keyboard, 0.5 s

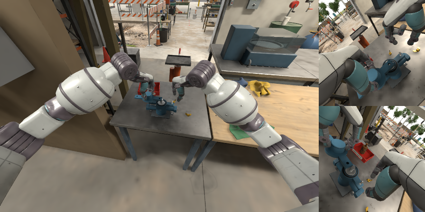R 106 449 532, -2 100 7, -32 -7 95, 19, tips 21 30 153, 23 86 155, 9 54 93. L -71 437 532, 1 100 -1, -41 0 -91, 36, tips 22 -29 153, 33 -86 155, 8 -84 155. Base. Head -12 45. Camera 623, 0 71 70, 100 0 0

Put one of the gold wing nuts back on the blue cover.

R> d48 r7 s10 L> d70 f13 w16 x15
